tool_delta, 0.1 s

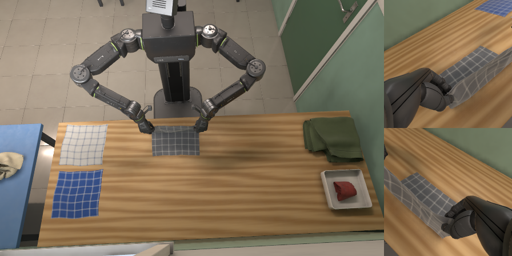R -228 1305 544, 25 89 38, 20 34 -92, 0, tips 13 37 103, 18 48 105, 3 47 104, -10 42 102, -23 44 92. L 21 1306 550, -28 89 36, 12 -34 93, 0, tips 13 -39 102, 18 -47 105, 3 -45 104, -11 -42 102, -23 -43 92. Base. Camera 2217, 0 92 38, 100 0 0

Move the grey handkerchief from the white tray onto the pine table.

R496526499513500500500t501510496i499492498m500498499r500500500l500500500 L495475499488500500500t501493498i499507498m500502499r500499500l500500500 B500500500
